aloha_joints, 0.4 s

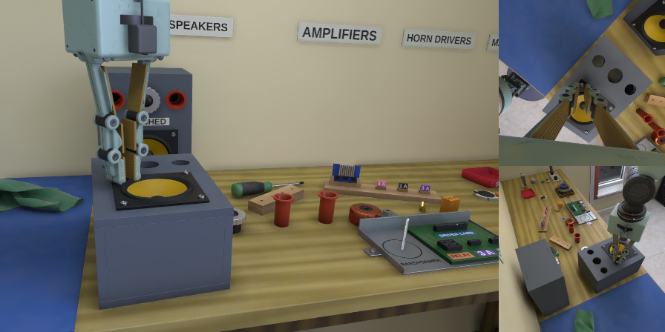R joints 36 30 131 1 19 106, 479 -329 158, 1 0 -100, 59 -81 0, 14. Torso joints 157. Camera -162 -335 369, 91 -27 -31, -27 -96 5
[0.635, 0.519, 2.293, 0.021, 0.327, 1.853, 0.08, 0.157]

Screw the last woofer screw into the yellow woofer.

[0.594, 0.529, 2.267, 0.001, 0.345, 1.912, 0.08, 0.157]
